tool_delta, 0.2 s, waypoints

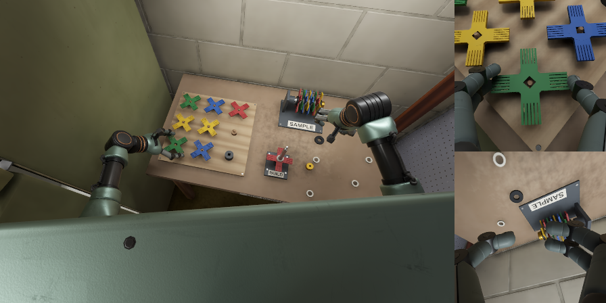R 358 625 383, 11 92 38, -85 -11 52, 34, tips 0 -26 129, 12 26 131, -12 25 131. L -218 779 387, 57 74 37, 49 6 -87, 91, tips 0 57 145, 12 -46 147, -12 -57 146. Base. Head -4 66. Camera 809, 0 91 41, 100 0 0

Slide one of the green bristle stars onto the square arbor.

R501500500500500500501t500499501i500500500m500500500 L521499482502500497485t500493501i500501500m500513501 B500500500 E501500
